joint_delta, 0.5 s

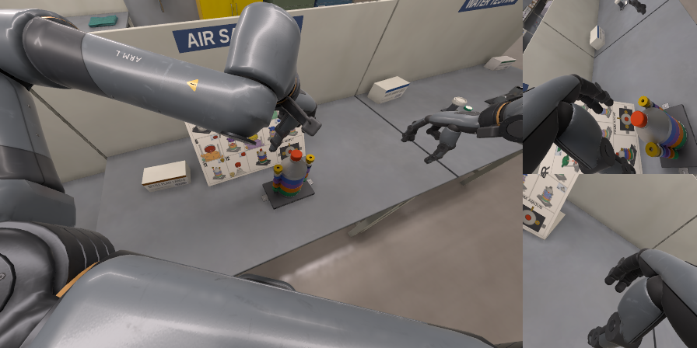R joints 82 109 -85 124 94 -41 14, 540 -344 237, 1 0 -100, 93 37 1, 65, tips 17 6 123, 27 88 125, 6 88 125, -13 41 67. L joints 99 69 -75 144 72 -73 66, 436 13 308, 10 14 -98, -83 55 0, 85, tips 17 4 123, 28 -97 125, 6 -97 124, -13 -40 66. Torso joints 720. Base. Camera 121 14 585, 57 12 -81, 20 -98 0

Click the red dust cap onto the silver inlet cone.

done
